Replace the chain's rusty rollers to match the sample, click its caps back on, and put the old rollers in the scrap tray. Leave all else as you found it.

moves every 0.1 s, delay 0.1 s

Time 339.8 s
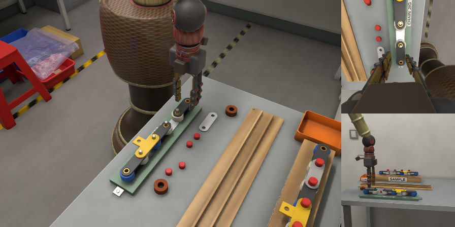C546 R518651418500600501416499554044e504497476

R537519489
R527525493
R516525496499501499500
R507520499
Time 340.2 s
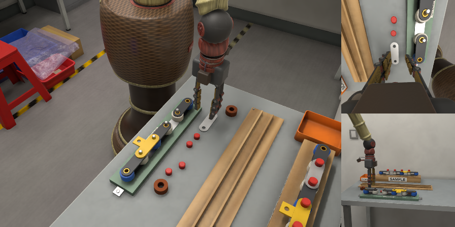C546 R532660414499600501416498554044e512505469

R502513501
R500506501
hold
R500499501
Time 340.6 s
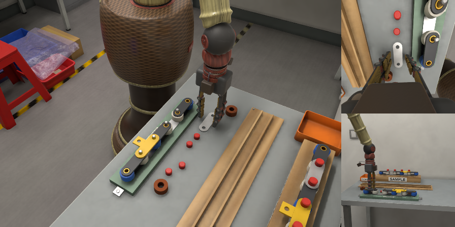C546 R533666414500600500416499555044e513508467

hold
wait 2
R499501500
R499504500
R499505501
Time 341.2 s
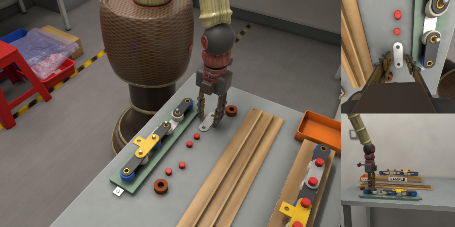C546 R533666413500600500416500555044e513509466

R500504501
hold
hold
hold
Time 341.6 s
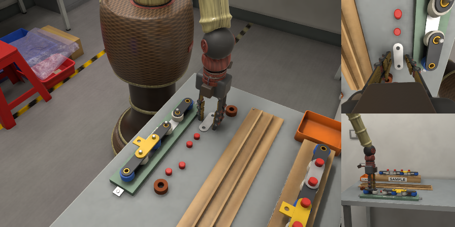C546 R533668413500600500416500555044e514510465

R499498501500500500474
hold
hold
hold
hold
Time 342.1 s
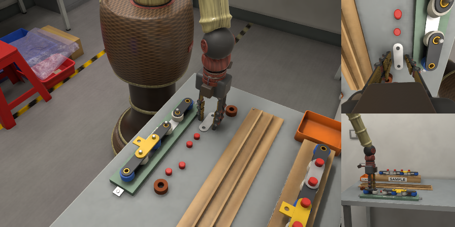C546 R533668413500600501416499555038e513510465

hold
hold
hold
hold
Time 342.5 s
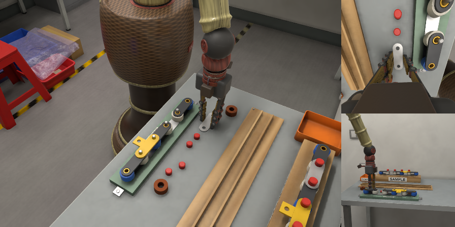C546 R533668413500600501416499555030e514510465

hold
R500497501
R500495501
R499489501
R497482501
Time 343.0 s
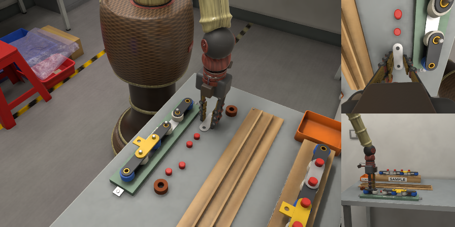C546 R533668413500600501416499555029e513509466

R490474499
R481467497
R471466495
R463469492
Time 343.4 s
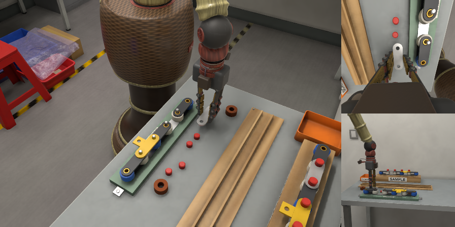C546 R528657412500600500416500555029e507501471

R459476491
R458484491
R463493493500499501500
R470499494
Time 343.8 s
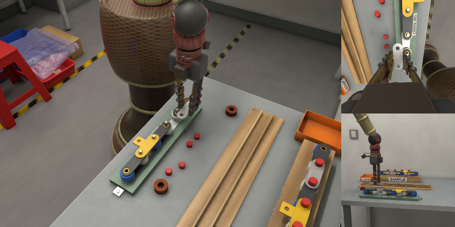C546 R511648408501600501416500555029e497497473

R480504496
R490506498
R496504500
R499501502
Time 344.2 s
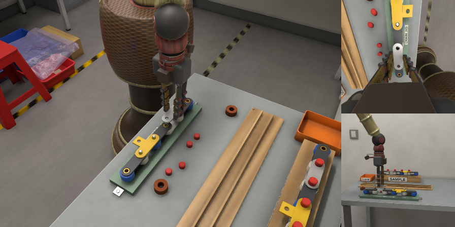C546 R504651406500600501416500554029e495499470

hold
hold
hold
hold
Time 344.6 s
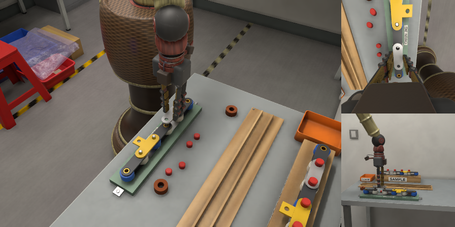C546 R504651407500600500416500554029e495499471

R499501500
R499503500
R499503501
R499502501
R499503501
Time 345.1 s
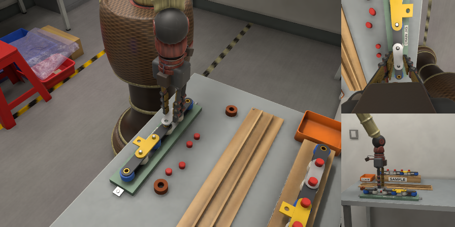C546 R504653406500600501416499554029e495500469

R499505501
R500505501
R500504501
R500502501
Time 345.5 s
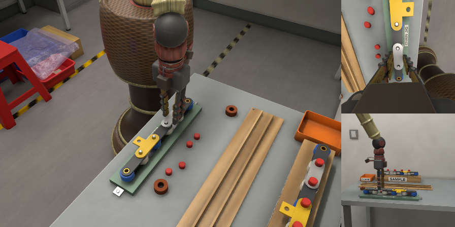C546 R504655406500600500416500554029e495502468

hold
hold
R499499501500501500512
hold
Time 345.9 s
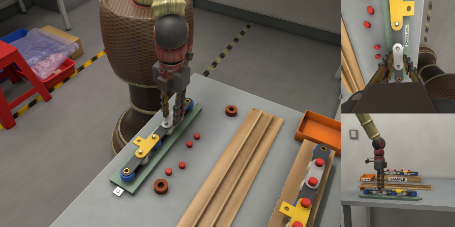C546 R504656406500600501416499555029e495502468

R499499501500500500500
hold
hold
hold
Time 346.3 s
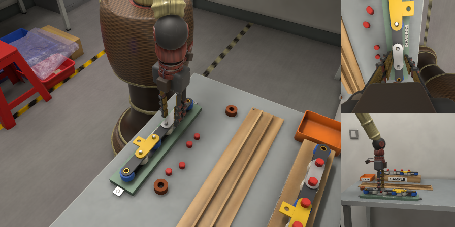C546 R504656406500600501416499555042e495502467

R500496502
R500493501
R503488500
R508484497
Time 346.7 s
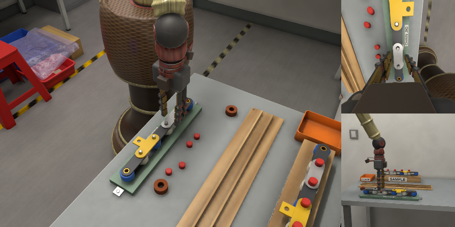C546 R504654406500600501416499555041e495501469

R518486492
R530492487
R536504485
R534516485
